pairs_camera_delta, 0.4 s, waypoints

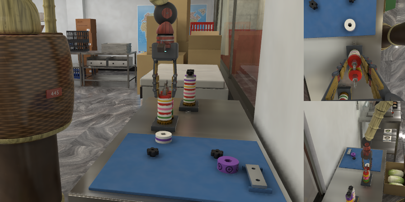R 49 -36 1021, 1 97 24, -98 -4 17, 47. Base. Camera 361, 0 -97 -25

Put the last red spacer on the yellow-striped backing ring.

position x=+0 y=+0 z=+0 grip=+13 | base forward=+0 left=+0 turn_left=+0.0
